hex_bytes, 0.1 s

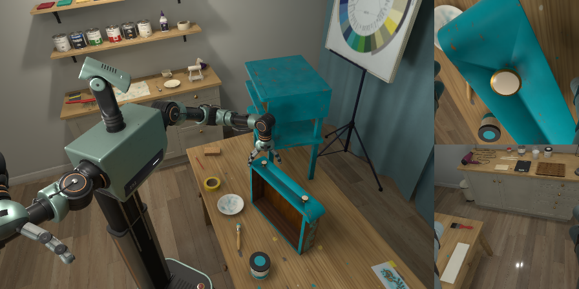R -371 463 248, 50 50 -71, -83 4 -56, 126, tips 0 -75 146, 12 74 147, -12 74 147. L 147 994 1087, -1 100 -1, 100 1 -3, 126, tips 0 76 145, 12 -74 147, -12 -74 147. Camera 1324, -5 62 78, 100 9 0

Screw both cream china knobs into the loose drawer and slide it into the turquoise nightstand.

8008008008008008000008008008008008008008008008008007FE7988038017AA000800800800800800800800800800
